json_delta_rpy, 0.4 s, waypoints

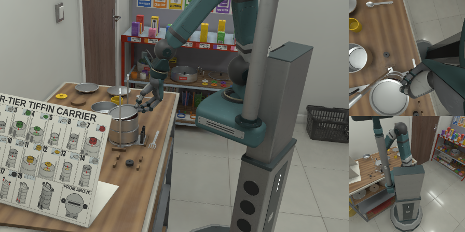R 329 274 1040, 40 65 -65, -28 -59 -76, 0, tips 15 38 124, 21 52 124, 4 50 125. Base. Camera -460 1215 1620, 50 -74 -45, -81 -58 6

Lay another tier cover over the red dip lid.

{"arm": {"position": {"x": 0.8, "y": -0.4, "z": -2.8}, "rotation": {"roll": -2.6, "pitch": 2.4, "yaw": 0.0}, "thumb": {"thumb_x": -0.4, "thumb_y": 13.0, "thumb_z": -4.5}, "index": {"index_x": -0.6, "index_y": -6.1, "index_z": -2.5}, "middle": {"middle_x": 1.1, "middle_y": -8.8, "middle_z": -4.9}}, "base": {"forward": 0.1, "left": 0.0, "turn_left": 0.0}}
